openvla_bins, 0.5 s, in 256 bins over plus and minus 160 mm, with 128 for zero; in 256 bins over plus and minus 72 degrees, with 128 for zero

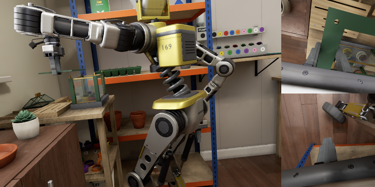R 352 284 1147, 10 99 2, -98 10 -19, 0. L -395 -100 893, 9 98 15, -2 -15 99, 35. Base. Camera 1033, -10 -98 -17

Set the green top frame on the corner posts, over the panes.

128 128 128 128 128 128 1 200 111 150 128 128 128 54 128 128 128
